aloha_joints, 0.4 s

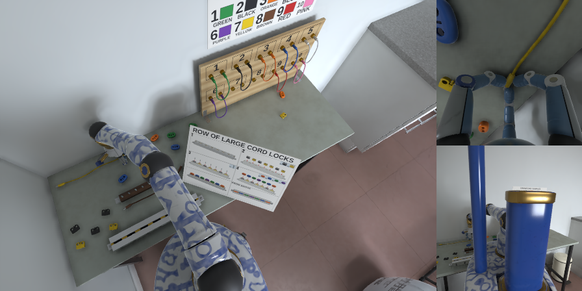R joints -10 85 44 43 -51 64 31, 636 268 2, 2 0 -100, 98 20 2, 14, tips 0 -14 133, 14 8 132, -13 8 132. Torso joints 587. Base. Camera 138 9 1016, 38 -16 -91, -31 -95 4
[-0.181, 1.485, 0.773, 0.753, -0.896, 1.117, 0.547, 0.10, 0.000, -0.014, 0.133, 0.014, 0.008, 0.132, -0.013, 0.008, 0.132, 0.587, 0.000, 0.000, 0.000]

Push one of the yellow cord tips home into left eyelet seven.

[-0.181, 1.485, 0.773, 0.753, -0.896, 1.118, 0.546, 0.08, 0.000, -0.015, 0.133, 0.015, 0.008, 0.132, -0.008, 0.004, 0.133, 0.587, 0.000, 0.000, 0.000]
